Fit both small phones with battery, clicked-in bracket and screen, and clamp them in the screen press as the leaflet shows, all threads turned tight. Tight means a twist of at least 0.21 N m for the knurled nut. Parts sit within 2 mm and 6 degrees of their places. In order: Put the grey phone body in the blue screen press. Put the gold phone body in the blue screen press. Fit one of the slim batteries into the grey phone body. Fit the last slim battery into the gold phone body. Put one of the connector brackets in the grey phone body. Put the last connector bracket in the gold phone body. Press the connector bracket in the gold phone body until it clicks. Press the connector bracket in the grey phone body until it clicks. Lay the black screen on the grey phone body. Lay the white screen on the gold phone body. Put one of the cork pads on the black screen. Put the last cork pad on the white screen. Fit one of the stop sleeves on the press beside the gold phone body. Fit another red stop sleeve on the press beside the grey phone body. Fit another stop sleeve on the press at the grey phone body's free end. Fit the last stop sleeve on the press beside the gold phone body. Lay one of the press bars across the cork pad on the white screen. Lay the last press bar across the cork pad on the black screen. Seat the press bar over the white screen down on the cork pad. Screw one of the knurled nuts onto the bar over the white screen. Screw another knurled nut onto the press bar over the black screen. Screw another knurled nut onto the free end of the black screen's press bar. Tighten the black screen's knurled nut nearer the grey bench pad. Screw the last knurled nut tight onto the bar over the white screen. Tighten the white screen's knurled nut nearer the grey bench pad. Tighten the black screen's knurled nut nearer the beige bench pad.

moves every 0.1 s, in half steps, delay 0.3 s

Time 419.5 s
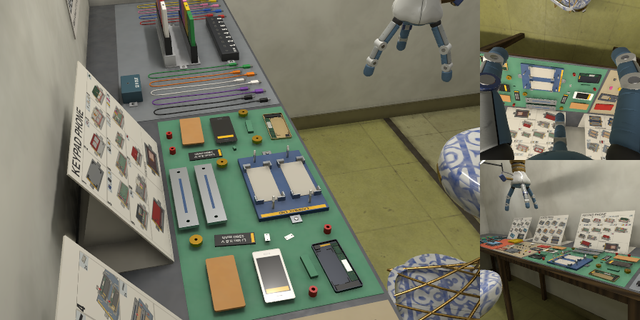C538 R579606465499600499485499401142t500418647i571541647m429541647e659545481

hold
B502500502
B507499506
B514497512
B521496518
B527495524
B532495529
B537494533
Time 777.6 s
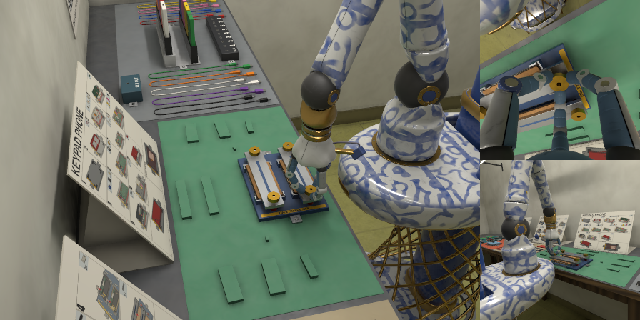C538 R536676452500600500419500442021t500481646i515509646m485509646e576548480

R500498500500612500500
R500498500500612500500
R500498500500614500500
R500498500501614502500
R500498500501614502500
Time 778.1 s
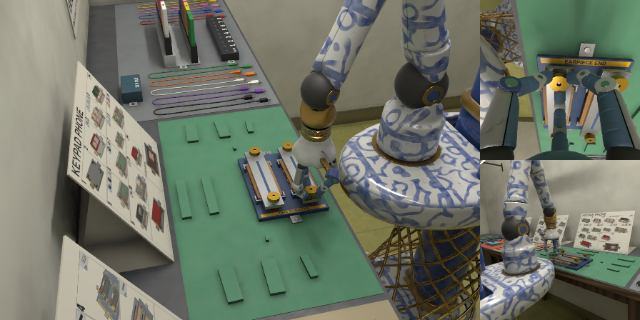C538 R536676452500600500411500545021t500481646i515509646m485509646e577548478

R500498500501612502500
R502498499501612502500i484489491
R501498497500614500500
R499498498500612500500
R500500500501612502500
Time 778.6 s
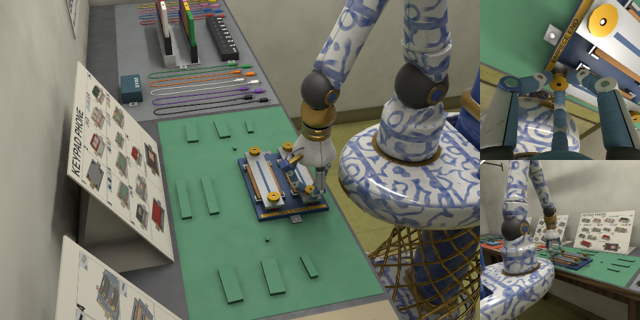C538 R536676452500600500498500600021t500481646i515509646m485509646e578548476

R500500500503598501500
R500500500502564499500
R500500500500540500500
R500498500501532502500
R498498501501532502500
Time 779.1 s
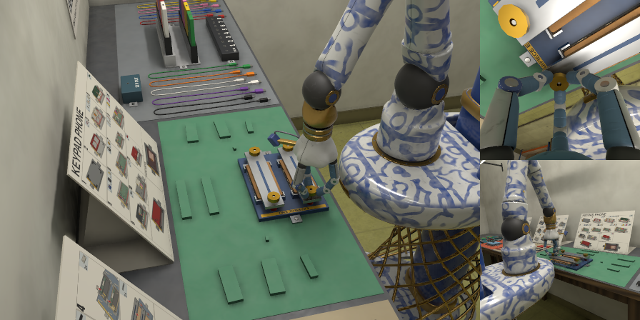C538 R537676452501600500582500557021t500481646i515509646m485509646e579548473

R498498501501532502500
R498498501503530501500
R498498501500526500500
R498498501500514500500i484488490m516486489
hold
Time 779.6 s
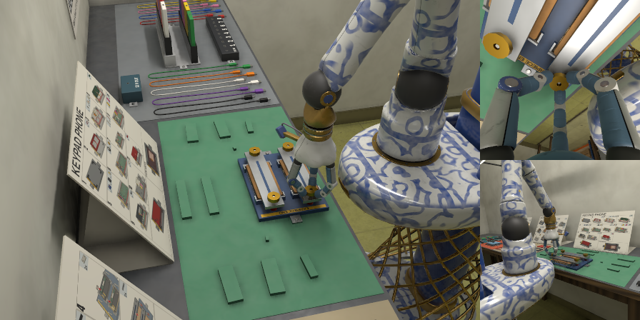C538 R537676452500600499595500531021t500481646i515509646m485509646e585549464

hold
Rt500513494i486490492m514488491e505502492
R498498501500498500500t500506498i494496497m506495497
R498498501500492500500t500499500i501500500m501500500e505502492
R497498502500484500500t500499500i501500500m499500500e505502492
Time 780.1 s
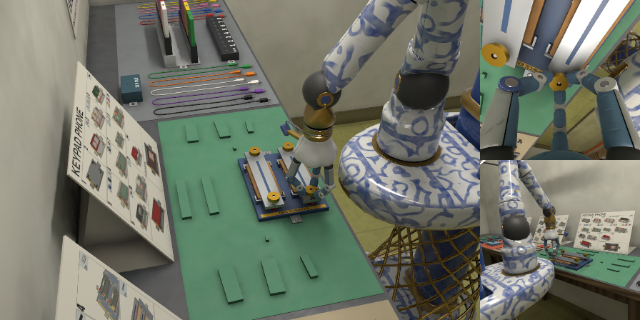C538 R537676452501600500598500519021t500481646i515509646m485509646e587550459

R498498501500452500500t500498500i501500500m499500500e502500496
R498500501500416500500t500498499i502500499m499500499
R499500503500398500500t500496500i503502500m498502499
R498500501499390498500t500497500i503502500m498502499
R500500500499386498500t500499500m499502499
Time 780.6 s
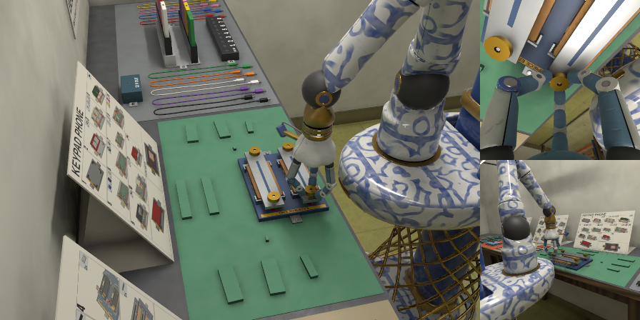C538 R537676452500600500589500545026t500478646i517510647m482510647e587550458

R500498500500388500500t500499500i502501500m498502500
R500498500500388500500i502501500
R499500498499388498500i502501500
R497500499499388498500
R498498501499386498500
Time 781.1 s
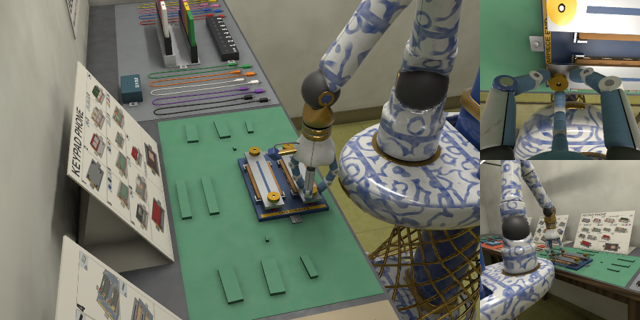C538 R537676452500600500504500600033t500475646i521512646m479512646e584549465

R500498500499386498500
R499500498499388498500
R502500499499388498500
R502500499499388498500
R502500499500388500500
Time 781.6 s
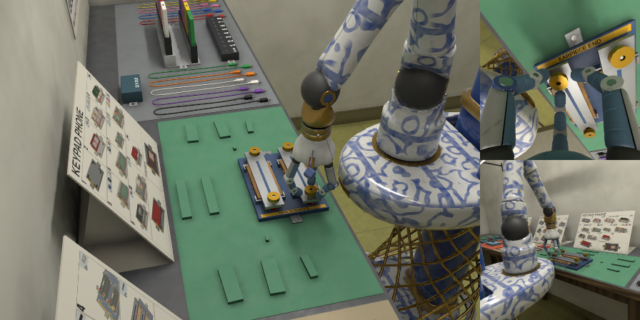C538 R536676452500600500413500549035t500475646i522513646m478513646e582548469

R500500500500388500500
R500500500499388498500
R500500500499388498500
R502498499499388498500
R503498501499386498500
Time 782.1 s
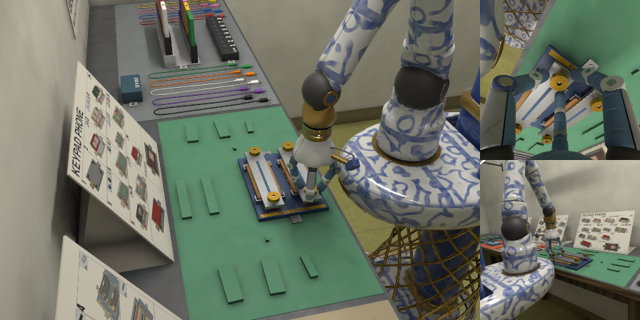C538 R536676452500600500415500447035t500475646i522513646m478513646e580548471

R501500502500388500500
R500500500500388500500
R500500500499388498500
R501500502499386498500e500500500
R501500502500386500500
